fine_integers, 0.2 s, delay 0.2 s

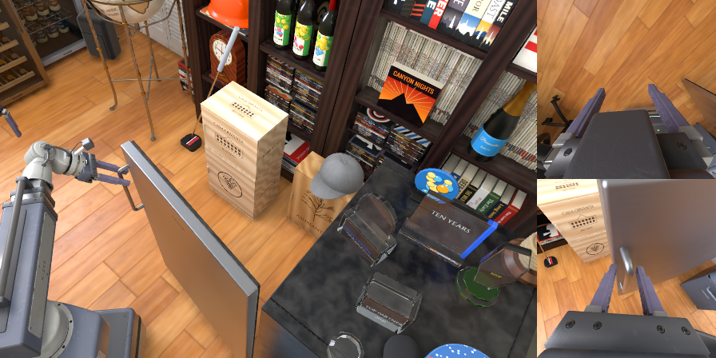R 517 -290 734, 18 -71 -68, -97 -24 0, 35. L 793 170 657, 0 0 -100, 0 -100 0, 80. Camera -228 -603 1697, 59 -11 -80, -10 -99 6
51701,-29030,73408,19674,-15361,8590,3545,79280,16983,65726,-31409,-5,10,8000

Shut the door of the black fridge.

51716,-29035,73429,19673,-15359,8590,45,79276,16965,65741,-31409,-6,1,8000
